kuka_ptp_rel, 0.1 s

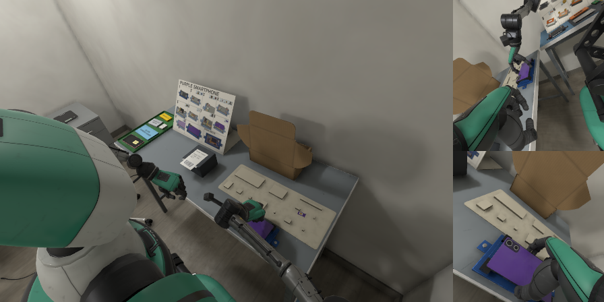R joints 62 37 -87 123 23 -85 83, 396 -26 35, -4 0 -100, 100 6 -4, 72, tips 15 4 124, 24 90 125, 6 91 125, -10 41 59, -22 41 53. L joints 29 110 -63 141 128 -15 -70, 272 233 71, 6 -12 -99, -48 87 -13, 8, tips 17 -31 106, 18 -63 107, 6 -44 74, -10 -40 66, -21 -39 60. Torso joints 269. Base. Camera 124 -321 760, 45 58 -67, 70 -70 -14

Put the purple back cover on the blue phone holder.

R: PTP_REL {A1 0.01, A2 0.02, A3 0.04, A4 -0.07, A5 0.04, A6 0.06, A7 -0.06}
R: GRIP(77.6)
R: SET_thumb({thumb_x -0.1, thumb_y -2.0, thumb_z 0.0})
R: SET_index({index_x 0.0, index_y 2.7, index_z -0.1})
R: SET_middle({middle_x 0.0, middle_y 2.2, middle_z 0.0})
L: PTP_REL {A1 -0.05, A2 -0.01, A3 0.05, A4 0.00, A5 -0.04, A6 0.01, A7 0.06}
L: GRIP(8.2)
